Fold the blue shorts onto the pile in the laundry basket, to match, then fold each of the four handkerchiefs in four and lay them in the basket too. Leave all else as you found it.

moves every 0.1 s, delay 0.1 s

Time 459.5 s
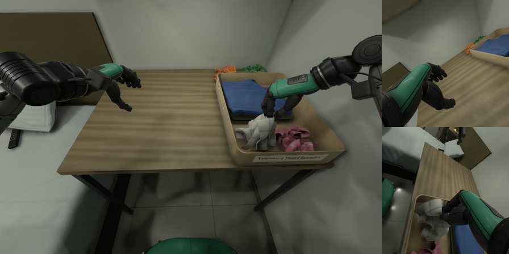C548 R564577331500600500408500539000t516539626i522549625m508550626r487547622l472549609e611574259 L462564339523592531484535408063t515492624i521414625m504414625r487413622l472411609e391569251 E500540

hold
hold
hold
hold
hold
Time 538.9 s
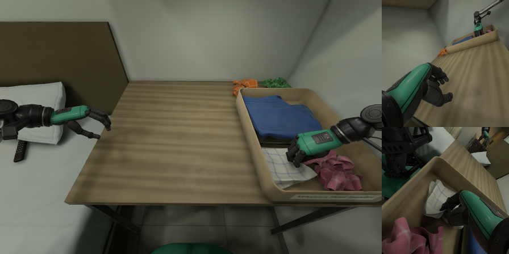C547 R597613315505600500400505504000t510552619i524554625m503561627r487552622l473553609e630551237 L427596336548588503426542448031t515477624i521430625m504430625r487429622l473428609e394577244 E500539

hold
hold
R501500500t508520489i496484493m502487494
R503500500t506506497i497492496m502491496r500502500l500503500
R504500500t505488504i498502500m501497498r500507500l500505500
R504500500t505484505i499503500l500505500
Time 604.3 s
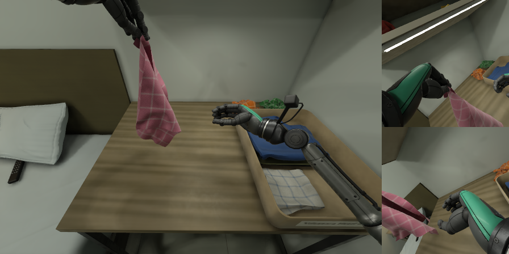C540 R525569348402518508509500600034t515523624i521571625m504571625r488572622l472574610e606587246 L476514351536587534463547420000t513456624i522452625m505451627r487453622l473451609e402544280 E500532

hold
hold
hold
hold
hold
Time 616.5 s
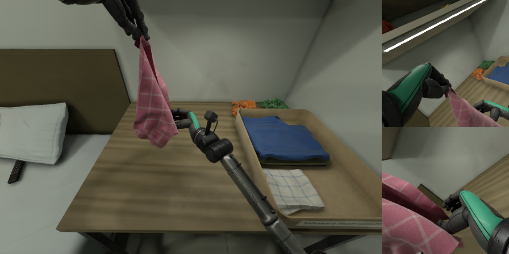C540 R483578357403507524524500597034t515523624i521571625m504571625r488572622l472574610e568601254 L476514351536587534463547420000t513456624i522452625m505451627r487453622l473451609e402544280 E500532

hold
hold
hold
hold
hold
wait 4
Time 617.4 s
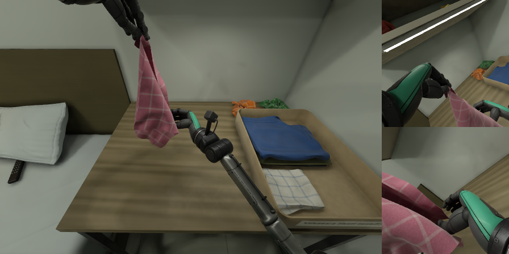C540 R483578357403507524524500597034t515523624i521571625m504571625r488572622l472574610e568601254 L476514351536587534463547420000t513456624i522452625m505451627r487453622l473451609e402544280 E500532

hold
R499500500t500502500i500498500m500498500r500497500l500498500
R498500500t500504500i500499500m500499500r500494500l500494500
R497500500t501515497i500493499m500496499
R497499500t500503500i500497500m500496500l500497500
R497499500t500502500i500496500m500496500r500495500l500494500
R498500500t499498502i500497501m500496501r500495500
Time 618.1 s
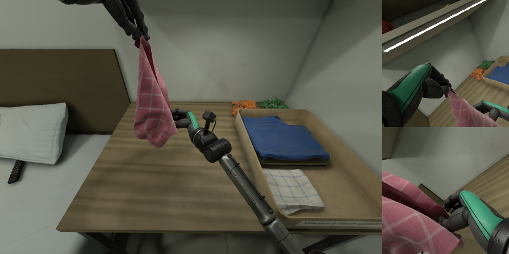C540 R481578357403507524524500597021t516531623i521566625m504567625r488566622l472569610e567601254 L476514351536587534463547420000t513456624i522452625m505451627r487453622l473451609e402544280 E500532

Rm500496500
Rt500503500i500496500m500495500
Rt500504499i500497499m500498499r500496500l500497500
Rt501516495i500491497m500496498l500496500
Rt500503500i500496500m500496500r500496500l500494500
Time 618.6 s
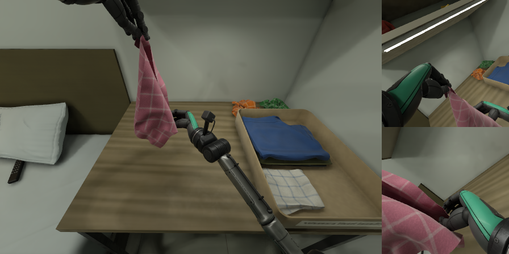C540 R481578357403507524524500597014t515533624i521561625m504562625r488560622l472562610e567602254 L476514351536587534463547420000t513456624i522452625m505451627r487453622l473451609e402544280 E500532

Rt500500501m500497501r500495500l500494500
Rt499496503i500500502m500498502r500495500l500494500
Rt500501501i500497500m500496500r500495500l501494500
Rt500504500i500495500m500495500r500495500l501494499
Rt500505500i500494500m500494500r500495500l500495499
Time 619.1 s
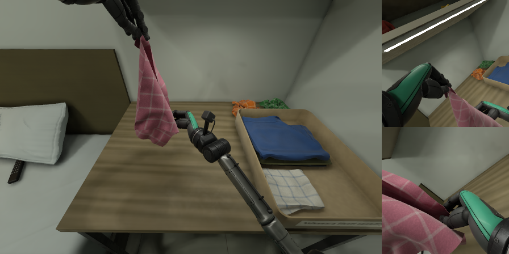C540 R481578357403507524524500597005t515537624i521556625m504557625r488553622l472553610e567602254 L476514351536587534463547420000t513456624i522452625m505451627r487453622l473451609e402544280 E500532

Rt500505500m500495500r500495500
Rt500504500i500494499m500495500
Rt500507499i500493498m500494499
Rt500508499i500495499m500498499
Rt502521492i499488495m500494496
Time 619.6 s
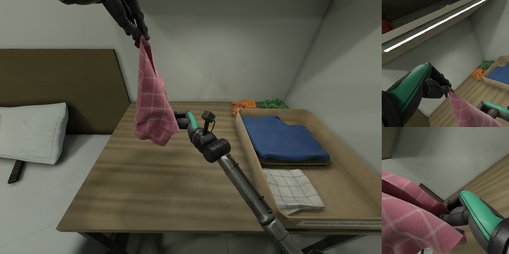C540 R481578357403507524524500597000t515538626i521552626m504551627r488547622l472549609e567602254 L476514351536587534463547420000t513456624i522452625m505451627r487453622l473451609e402544280 E500532

Rt504535483i498480491m501490494
Rt505541477i497476488m501486493
Rt505539478m501487493
hold
hold
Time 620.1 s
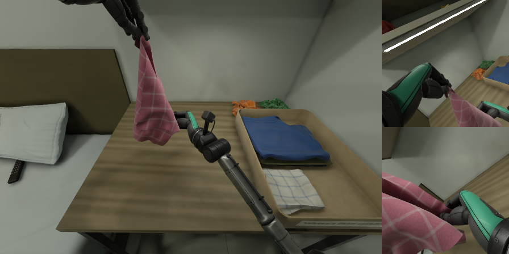C540 R481578357403507524524500597000t515542625i522553626m503551626r488547622l472549609e567602254 L476514351536587534463547420000t513456624i522452625m505451627r487453622l473451609e402544280 E500532

hold
hold
R507495501501498495500e516494509 L495502501500502500500
R514491502501496490500e529488518 L491505502501504499500
R517488503501496488500e532483521 L489507502501505499500
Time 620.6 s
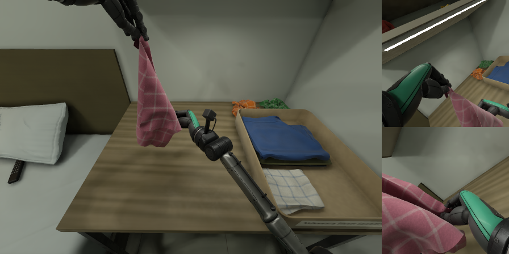C540 R483577357403512522522498597000t515544624i522553626m502549625r488547622l472549609e569601255 L475514352536587534461547421000t513456624i522452625m505451627r487453622l473451609e402544279 E500532

R517488504501496488500e530482520 L489507502500505499500
R517487504502495487500e528480519 L489506502500506499500e493504492
R517489503501495487500e526479517 L489508502500506499500
R517488503501495487500 L489507502500506499500
R516488503502495488500 L489507502500505499500
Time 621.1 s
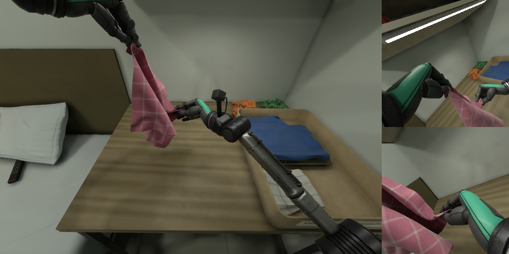C540 R492572359407533515513492599000t515544624i522553626m502549625r488547622l472549609e584591265 L469518353542586531454549426000t513456624i522452625m505451627r487453622l473451609e398548275 E500532

R516489503502495488500 L489507502500505499500
R516489503501495487500 L489507502500506499500
R516488503501495487500 L489507502500506499500
R516488503501496488500 L489508502500506499500
R514484501502497488500 L491510502500506499500
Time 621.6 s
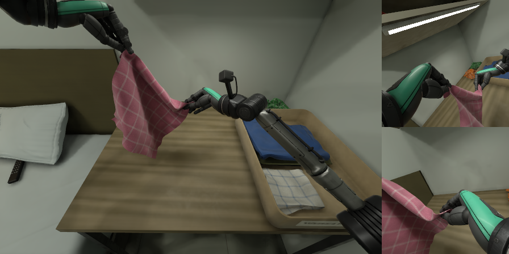C540 R500567360416553509502487599000t515545624i522553626m502549625r488547622l472549609e594580272 L463522354546585526448550431000t513456624i522452625m505451627r487453622l473451609e396551273 E500532

R512480498503498488500 L493512502500505499500
R510478496504498488500 L493513502500505499500
R510478497504498488500 L493514502500505498500
R510477497504499488500 L494514502500506498500
R510477497503499488500 L494514502500506498500
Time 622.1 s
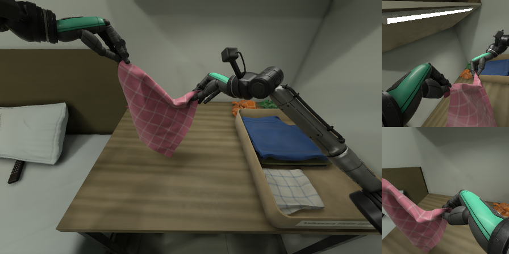C540 R507557359429570510495481598000t515546624i522553626m502549625r488547622l472549609e598570277 L460529355551583522443551436000t513456624i522452625m505451627r487453622l473451609e396555271 E500532

R510478497503498488500 L494513502500506499500
R509479497503498489500 L494514502500505499500
R509479496504498489500t505534480 L493513502500505498500
R510478496504499488500 L493514502500505498500
R510478496504499488500 L494513502500506499500
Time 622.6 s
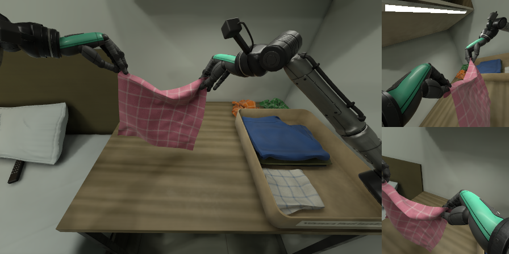C540 R513547357445582514488476596000t515546623i522553627m502549625r488547622l472549609e599561282 L456536356555582517438553442000t513456624i522452625m505451627r487453622l473451609e397559270 E500532

R509479497503499489500 L494512502500505499500
R506487498502499493500 L496507501500503499500
R502495499
L500500500
hold
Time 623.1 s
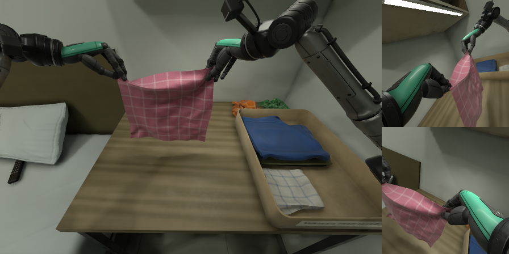C540 R516540357456588517483474595000t515546623i522553627m502549625r488547622l472549609e600554284 L454540356557581514436554446000t513456624i522452625m505451627r487453622l473451609e398561270 E500532

hold
hold
hold
hold
hold
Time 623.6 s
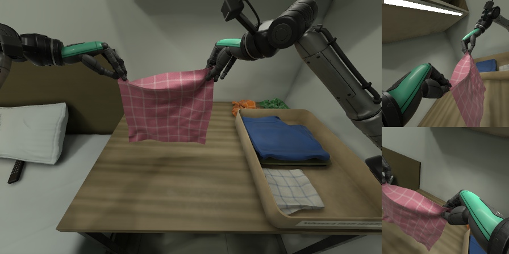C540 R516540357456588516483474595000t515546623i522553627m502549625r488547622l472549609e600554284 L454540357557581514436554446000t513456624i522452625m505451627r487453622l473451609e399561270 E500532

hold
hold
hold
hold
hold
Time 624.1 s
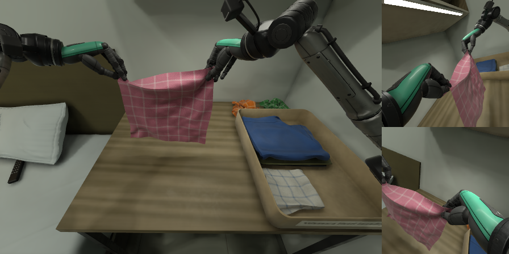C540 R516540357456588516483474595000t515546623i522553627m502549625r488547622l472549609e600554284 L454540357557581514436554446000t513456624i522452625m505451627r487453622l473451609e398561270 E500532

hold
hold
hold
hold
hold
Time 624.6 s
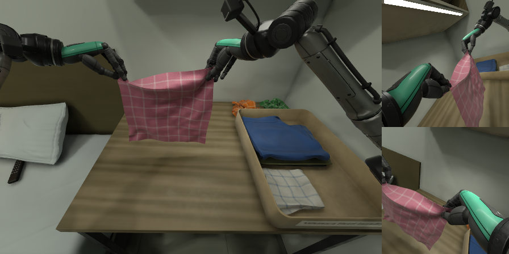C540 R516540357456588516483474595000t515546623i522553627m502549625r488547622l472549609e600554284 L454540357557581514436554446000t513456624i522452625m505451627r487453622l473451609e398561270 E500532

hold
hold
hold
hold
hold
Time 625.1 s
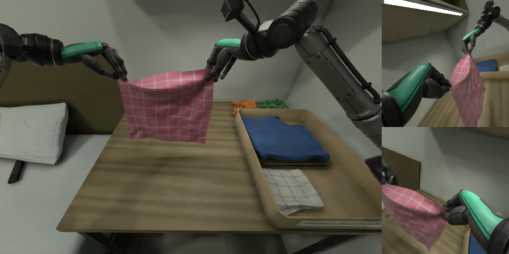C540 R516540357456588516483474595000t515546623i522553627m502549625r488547622l472549609e600554284 L454540357557581514436554446000t513456624i522452625m505451627r487453622l473451609e398561270 E500532

hold
hold
hold
hold
hold
hold
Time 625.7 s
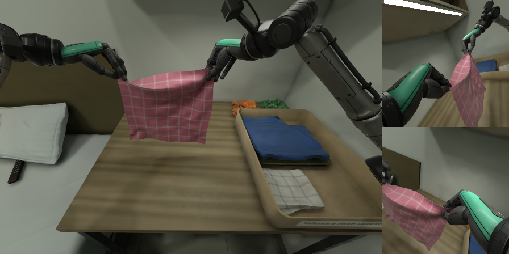C540 R516540357456588516483474595000t515546623i522553627m502549625r488547622l472549609e600554284 L454540357557581514436554446000t513456624i522452625m505451627r487453622l473451609e398561270 E500532

hold
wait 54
R500505506500500499500 L500506506501502500500
R500510513 L500512512501504499500
R500513516500500498500 L500516516501504498500
R500514516 L500516516501504499500
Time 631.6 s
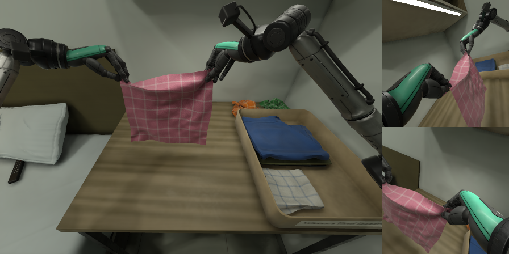C540 R516543360457589516483474595000t515546623i522553627m502549625r488547622l472549609e599555285 L454544360558580512435555449000t513456624i522452625m505451627r487453622l473451609e400561272 E500532

R500513515500501499500 L501515515501504499500
R500512512500501499500 L501514513501504499500
R500512501500501498500e502501498 L500514502
R500513490499500498500e507502495 L500514489
R500513483498500498500 L499513482
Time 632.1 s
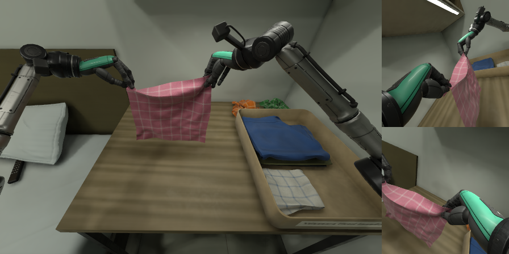C540 R516550365460590516483475595000t515546623i522554627m502549625r488547622l472549609e597556285 L454552365560579510433557453000t513456624i522452625m505451627r487453622l473451609e406563276 E500532

R500513481498500498500 L500513481
R499513482498501498500 L500513482e488510480
R499514482498501498500 L500514481
R500514480497500498500 L500515479
R500514477497500498500 L500515477
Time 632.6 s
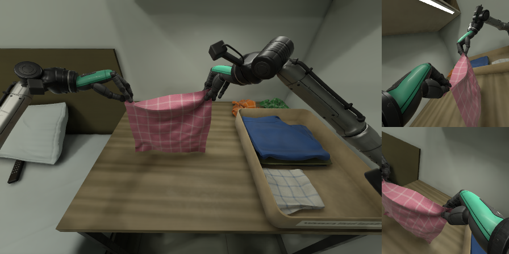C540 R516557355463592514483479596000t515546623i522554627m502549625r488547622l472549609e601559281 L454559355560579511433557453000t513456624i522452625m505451627r487453622l473451609e400568266 E500532

R500515476497500497500 L500515476
R499515476497500497500 L500515476
R499515477497500498500 L500515476
R499516477496500498500 L500515477
R500517477495500498500 L500517477
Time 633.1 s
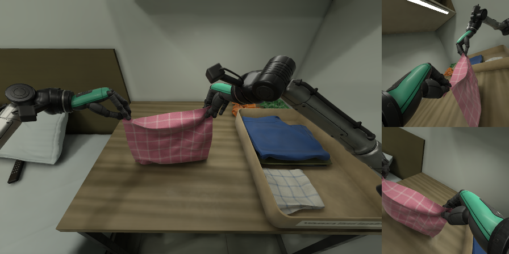C540 R516566343466594509483484597000t515546623i522554627m502549625r488547622l472549609e605562277 L454567342560579511433557453000t513456624i522452625m505451627r487453622l473451609e395573253 E500532

R500519477494500498500 L500519476
R500520477494500499500 L500520476e493503472
R500520477493500499500 L500520476e494502473
R500520477493500499500 L500520476e496503473
R499519478494499499500 L500520477
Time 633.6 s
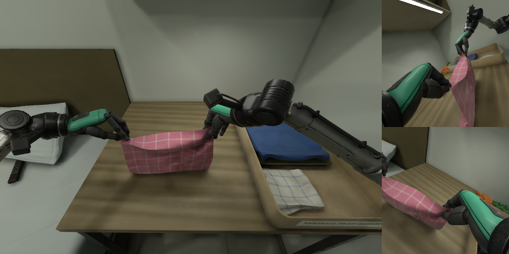C540 R516576330469595499483495598000t515547623i522554627m502549625r488547622l472549609e608565272 L454578330560579511433557453000t513456624i522452625m505451627r487453622l473451609e391576239 E500532

R499518480495499499500 L500519479
R500517482495500499500 L500517481
R500516482495500499500e505501494 L500516482
R500516483496500499500 L500516482
R500516483496500499500 L500516482
